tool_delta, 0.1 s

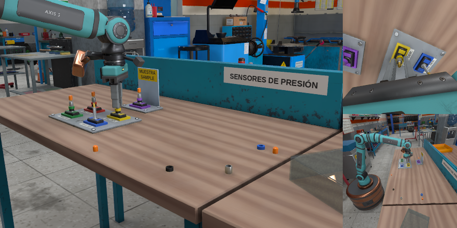R -176 239 1085, 0 100 0, -18 0 -98, 21. Camera 296, -1 25 97, 100 2 0

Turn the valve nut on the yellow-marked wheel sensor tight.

R500500500500500500479
